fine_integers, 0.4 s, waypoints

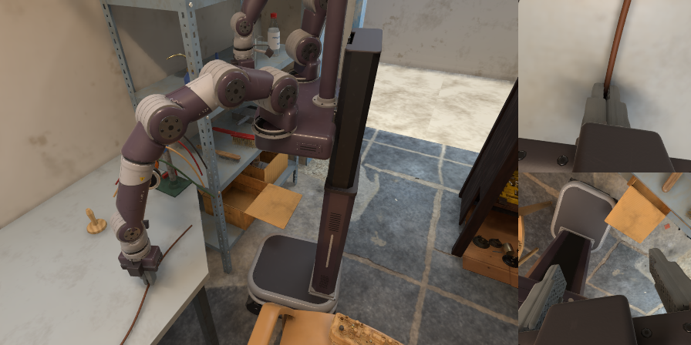R 237 -58 1139, 0 0 -100, 57 -82 0, 94. L 321 563 833, 1 1 -100, 97 22 1, 5. Base. Camera -148 929 1599, 26 -74 -62, -95 -31 -3
23733,-5807,113894,-29979,-9338,-17,9400,32131,56275,83312,-19585,-24561,-161,467,0,0,0

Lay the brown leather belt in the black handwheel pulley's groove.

23722,-5846,113894,-29972,-9335,-43,9400,31896,57231,92671,-19687,-24466,-57,0,7,5,-1
